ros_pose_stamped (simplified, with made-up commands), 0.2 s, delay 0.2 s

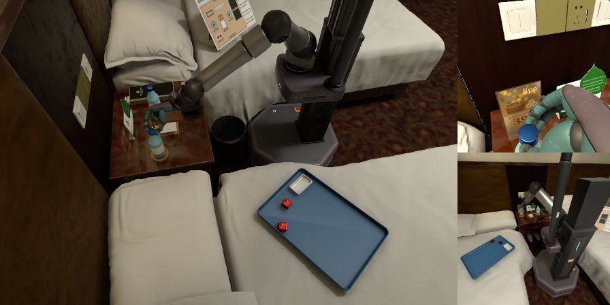R 712 313 717, 38 53 -76, 86 -50 8, 21, tips 15 27 124, 23 64 125, 6 63 125, -10 43 56, -22 42 51. Base. Camera 476 1063 1546, -5 -59 -80, -100 10 -1
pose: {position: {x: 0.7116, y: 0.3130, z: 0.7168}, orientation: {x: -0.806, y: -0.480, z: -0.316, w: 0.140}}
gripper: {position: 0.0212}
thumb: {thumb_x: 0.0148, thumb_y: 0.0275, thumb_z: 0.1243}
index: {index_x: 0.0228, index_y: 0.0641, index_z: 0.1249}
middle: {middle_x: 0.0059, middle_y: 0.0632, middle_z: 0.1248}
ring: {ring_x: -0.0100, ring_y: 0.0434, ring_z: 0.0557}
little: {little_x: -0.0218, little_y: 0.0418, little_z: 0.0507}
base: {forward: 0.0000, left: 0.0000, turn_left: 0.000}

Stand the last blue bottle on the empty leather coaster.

pose: {position: {x: 0.7106, y: 0.3130, z: 0.7086}, orientation: {x: -0.806, y: -0.480, z: -0.316, w: 0.141}}
gripper: {position: 0.0062}
thumb: {thumb_x: 0.0172, thumb_y: 0.0446, thumb_z: 0.1193}
index: {index_x: 0.0221, index_y: 0.0556, index_z: 0.1224}
middle: {middle_x: 0.0063, middle_y: 0.0557, middle_z: 0.1216}
ring: {ring_x: -0.0104, ring_y: 0.0430, ring_z: 0.0557}
little: {little_x: -0.0214, little_y: 0.0416, little_z: 0.0509}
